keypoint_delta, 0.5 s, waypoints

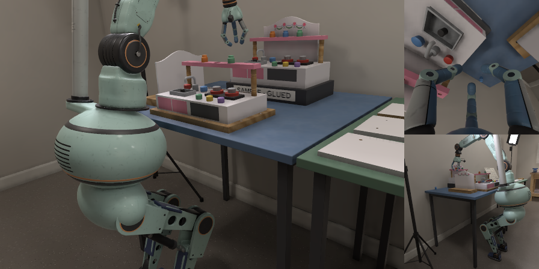R 145 68 1436, 14 97 17, -78 1 62, 41, tips 0 -28 146, 24 14 146, -25 14 146. Base. Camera 1060, -2 32 95, 100 7 0

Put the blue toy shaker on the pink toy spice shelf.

R491534629534477563502507481t500499500i500500500m500500500 B500500500
